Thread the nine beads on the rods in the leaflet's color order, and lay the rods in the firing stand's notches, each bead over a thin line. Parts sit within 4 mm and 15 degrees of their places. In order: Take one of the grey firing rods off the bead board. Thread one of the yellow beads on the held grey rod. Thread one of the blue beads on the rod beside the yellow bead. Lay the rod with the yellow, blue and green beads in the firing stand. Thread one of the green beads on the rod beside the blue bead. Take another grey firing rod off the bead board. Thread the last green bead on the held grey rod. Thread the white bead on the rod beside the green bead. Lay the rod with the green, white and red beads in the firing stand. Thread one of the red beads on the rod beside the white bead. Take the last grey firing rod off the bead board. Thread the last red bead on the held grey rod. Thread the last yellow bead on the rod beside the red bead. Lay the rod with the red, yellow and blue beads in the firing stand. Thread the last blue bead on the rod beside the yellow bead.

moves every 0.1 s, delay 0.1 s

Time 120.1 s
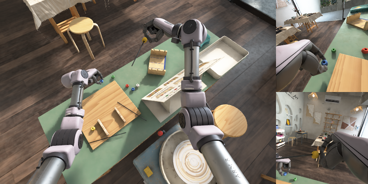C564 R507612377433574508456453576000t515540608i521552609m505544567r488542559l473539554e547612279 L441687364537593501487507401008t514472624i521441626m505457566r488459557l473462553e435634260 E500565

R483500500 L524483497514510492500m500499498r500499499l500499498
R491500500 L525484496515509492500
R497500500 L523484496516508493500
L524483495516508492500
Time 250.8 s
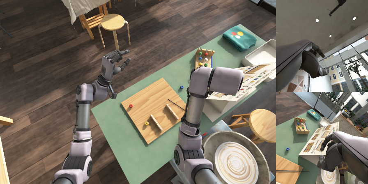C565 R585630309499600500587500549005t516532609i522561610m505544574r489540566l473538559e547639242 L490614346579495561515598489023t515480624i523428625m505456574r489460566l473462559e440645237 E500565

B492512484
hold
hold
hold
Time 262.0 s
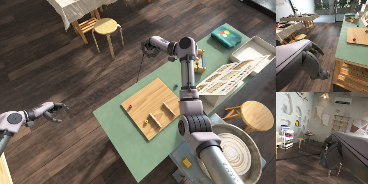C564 R506632370434575503447450569000t514539608i521550609m505544569r489540561l473539555e550619273 L395679300546588489477500403039t515490624i524417625m505456574r489460566l473462559e377618204 E500565

hold
hold
hold
B501496500
L500500500 B503487500
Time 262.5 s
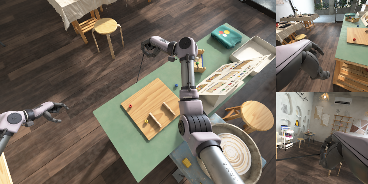C564 R506632370434575503447450569000t514539608i521550609m505544569r489540561l473539555e550619274 L395679300546588489477500403039t515490624i524417625m505456574r489460566l473462559e377618204 E500565

B505477500
B508466500
B510457500
B512449500
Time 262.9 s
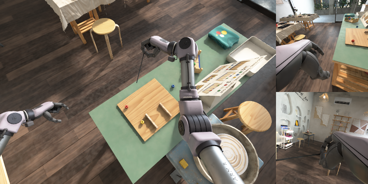C564 R514634371434575505449450570000t514539608i521550609m505544569r489540561l473539555e559621274 L401680304545588488475500403039t515490624i524417625m505456574r489460566l473462559e383620209 E500565

B513442500
B514438499
B515434499
B516432500
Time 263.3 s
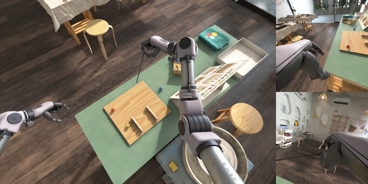C565 R512634370434575503447450569000t514539608i521550609m505544569r489540561l473539555e560622274 L401681300546588489477500403039t515490624i524417625m505456574r489460566l473462559e386620205 E500565

B516432500
B515433500
B514438500
B513444500
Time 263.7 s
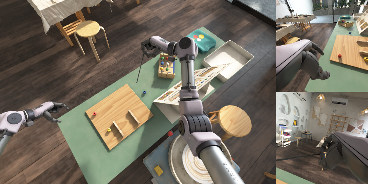C565 R514634371434575504448450569000t514539608i521550609m505544569r489540561l473539555e557621274 L402681303546588489476500403039t515490624i524417625m505456574r489460566l473462559e382620206 E500565

B512449499
B510458499
B508466500
B505475500
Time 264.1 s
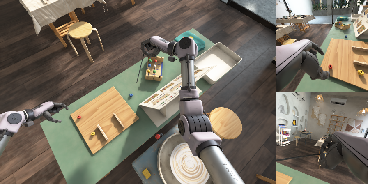C564 R510630373434575504448450569000t514539608i521550609m505544569r489540561l473539555e555617276 L398677304546588489476500403039t515490624i524417625m505456574r489460566l473462559e381616208 E500565

B503486500
hold
hold
hold
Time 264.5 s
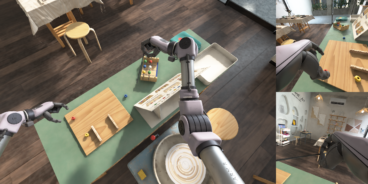C565 R505636369434575504448450569000t514539608i521550609m505544569r489540561l473539555e548623271 L392683300546588489476500403039t515490624i524417625m505456574r489460566l473462559e373622204 E500565

hold
hold
hold
R500500500498500500500 L498510501
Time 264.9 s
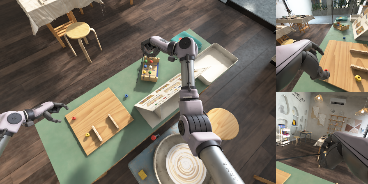C565 R505636369434575504448450569000t514539608i521550609m505544569r489540561l473539555e548624271 L393683300546588489476500403039t515490624i524417625m505456574r489460566l473462559e374622204 E500565

R500500500497500501500 L496521501
L498531501
R500500500499500500500 L500535500
L503530500
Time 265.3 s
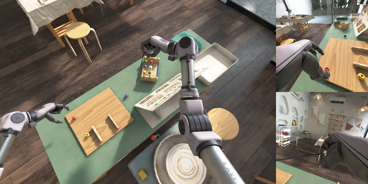C565 R505636368433574502449452571000t514539608i521550609m505544569r489540561l473539555e548623272 L392693300546588489476500403039t515490624i524417625m505456574r489460566l473462559e380630207 E500565

L503522499
R500500500 L502511499
hold
hold
